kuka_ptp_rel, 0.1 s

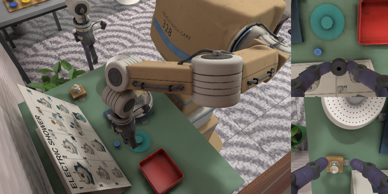R joints 127 25 -118 112 -68 25 85, 369 -207 186, 0 0 -100, 1 100 0, 33, tips 0 -25 146, 0 24 147. L joints 118 12 -121 89 -65 27 76, 430 166 146, -1 0 -100, -2 100 0, 18, tips 0 17 146, 0 -18 146. Torso joints 462. Base. Camera 565 477 831, -33 -49 -80, -83 56 0

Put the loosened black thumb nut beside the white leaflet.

R: GRIP(32.9)
L: PTP_REL {A1 -3.00, A2 -0.24, A3 -1.40, A4 -2.53, A5 1.51, A6 -1.52, A7 -1.95}
L: GRIP(3.2)
